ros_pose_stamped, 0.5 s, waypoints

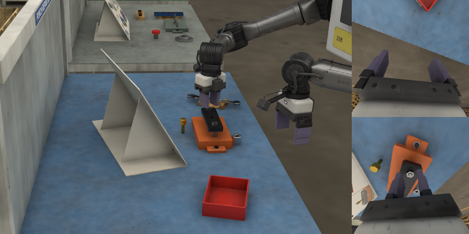R 544 -98 99, 0 0 -100, -95 -32 0, 32. L 491 369 191, 0 0 -100, 0 -100 0, 94. Base. Camera 1174 1531 787, -27 -88 -39, -96 29 2
right_pose: {position: {x: 0.5443, y: -0.0981, z: 0.0990}, orientation: {x: 0.811, y: -0.584, z: -0.001, w: 0.001}}
right_gripper: {position: 0.0316}
left_pose: {position: {x: 0.4907, y: 0.3694, z: 0.1910}, orientation: {x: -1.000, y: 0.000, z: 0.000, w: 0.000}}
left_gripper: {position: 0.0940}
base: {forward: 0.0000, left: 0.0000, turn_left: 0.000}

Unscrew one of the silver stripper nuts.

right_pose: {position: {x: 0.5443, y: -0.0966, z: 0.0852}, orientation: {x: 0.809, y: -0.588, z: 0.002, w: 0.003}}
left_pose: {position: {x: 0.4907, y: 0.3693, z: 0.1911}, orientation: {x: -1.000, y: 0.000, z: 0.000, w: 0.000}}
base: {forward: 0.0000, left: 0.0001, turn_left: 0.000}
